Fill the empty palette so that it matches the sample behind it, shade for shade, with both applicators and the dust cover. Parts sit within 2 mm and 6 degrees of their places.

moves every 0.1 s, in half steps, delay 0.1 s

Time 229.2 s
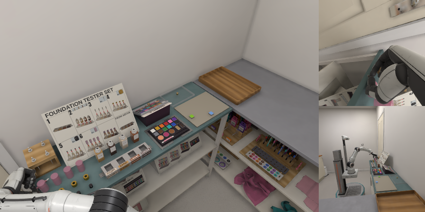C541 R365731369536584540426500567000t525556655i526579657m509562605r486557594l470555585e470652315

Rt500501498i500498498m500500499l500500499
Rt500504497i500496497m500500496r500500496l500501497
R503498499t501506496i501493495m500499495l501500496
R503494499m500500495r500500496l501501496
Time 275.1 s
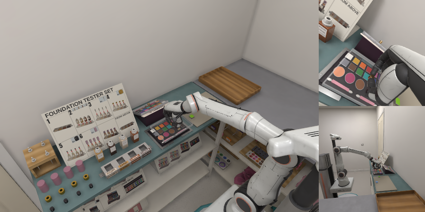C541 R520720463501600505439497579000t524551654i526580656m509564589r485561580l469560572e608635359

hold
R501498498
hold
hold
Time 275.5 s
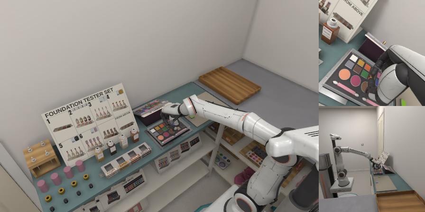C541 R517722461500600504439497579000t524551654i526580656m509564589r485561580l469560572e607635360

hold
R502498501
R504500502
hold
hold
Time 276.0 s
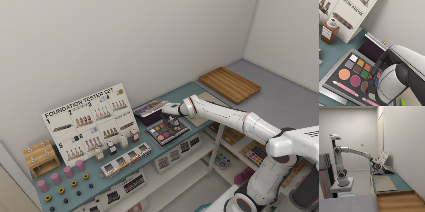C541 R518723462500600504439497579000t524551654i526580656m509564589r485561580l469560572e607635360

hold
R500498500502500501500
R501502498505500504500
R502508496508500506500
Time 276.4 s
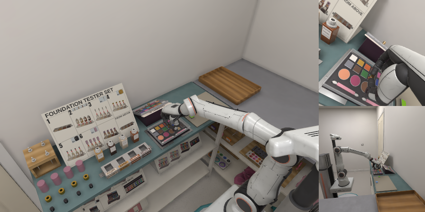C541 R517723462499600505439495579000t524551654i526580656m509564589r485561580l469560572e607635359

R504510497
R502508501
R502504505
R503502508
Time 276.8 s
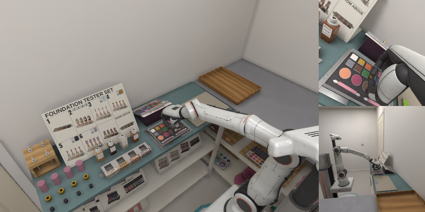C541 R517725462497600508439492579000t524551654i526580656m509564589r485561580l469560572e608635358

R501502507497500501500
R501504503493498501500
R500506500
R501506498496500500500
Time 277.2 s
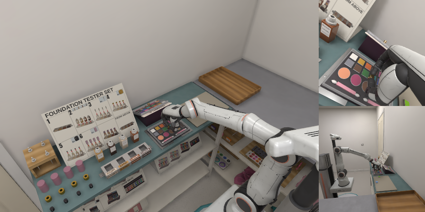C541 R517726463497600504438494578001t524551654i526580656m509564589r485561580l469560572e607635360

R502506496
hold
R503502499t502511496i503488493
hold
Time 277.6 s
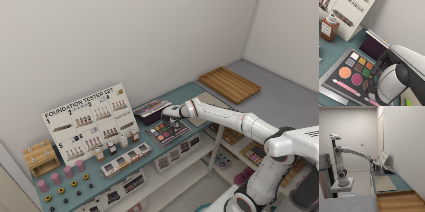C541 R517727463497600503438495579000t524551654i526580656m509564589r485561580l469560572e606635361

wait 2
Rt500505498i500494497
R501500498t499500500i499500500
Rt500499500i500501500
Rt500498500i500501500
Rt500498500i500502500
Rt500497500i500503500
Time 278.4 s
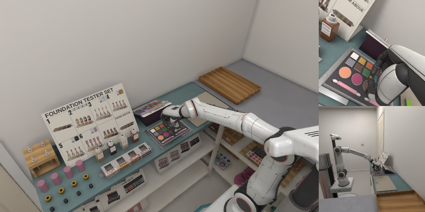C541 R517727463497600503438496579004t524549654i527583657m509564589r485561580l469560572e606635361

Rt500491500i499511499m500498507r500500504l500500503
Rt500493500i498509499m500499508r501496508l501497507
Ri498506500m500499508r500498505l502495507
Rm499500508r500497508l501497507
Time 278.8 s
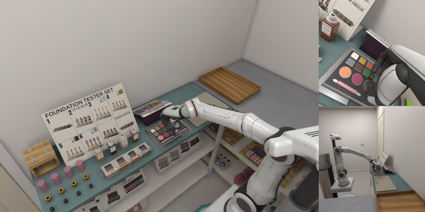C541 R517728462497600503438496579016t524541654i525593656m509563596r486558586l469557578e606635361

Rm499499508r500499507l500501504
Rl500501504
R502484501m500500503
R502464501m500500502r500500501
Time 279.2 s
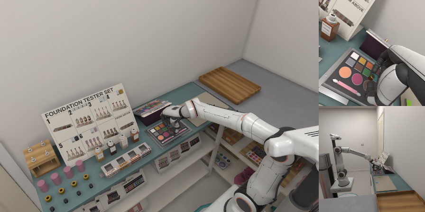C541 R517726463497600503438496579016t524540654i524593656m508562604r486557593l469556583e606635361

R504438502r500500501l501499501
R507416504
R513406504
R521404508498500499500
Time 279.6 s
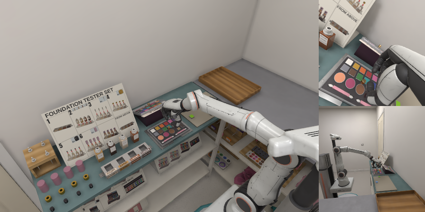C541 R518713463496600503438495579016t524541654i524593656m509562605r486557594l470555584e608635358

R534414517497500496500
R551428527497500496500
R567452535495500497500
R579478539495500497500
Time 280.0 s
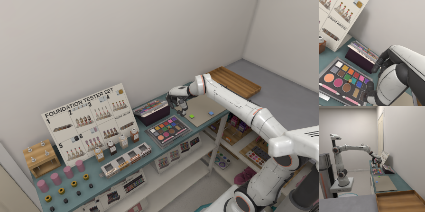C541 R527695468497600502438497579016t524541654i524593656m509562605r486557594l470555584e609635356

R572496535495500496500
R556502527
R531502518
R514500507
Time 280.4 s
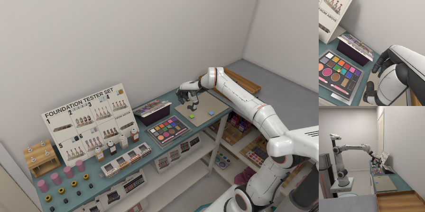C541 R541694474499600499438500579016t524541654i524593656m509562605r486557594l470555584e607635357

hold
hold
hold
hold
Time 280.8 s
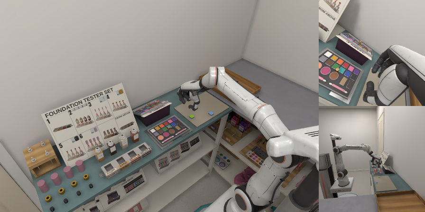C541 R541694475500600499438500579016t524541654i524593656m509562605r486557594l470555584e607635358

hold
hold
hold
hold
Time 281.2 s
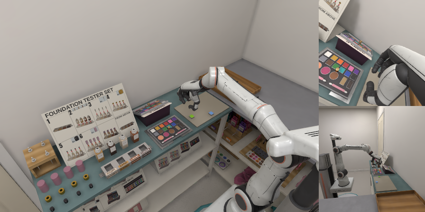C541 R541694475500600499438500579016t524541654i524593656m509562605r486557594l470555584e607635358

hold
hold
hold
hold
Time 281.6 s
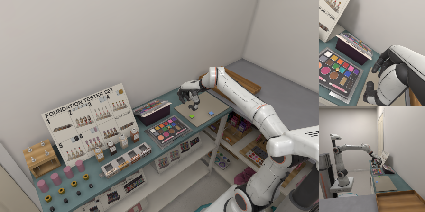C541 R541694475500600499438500579016t524541654i524593656m509562605r486557594l470555584e607635358

done
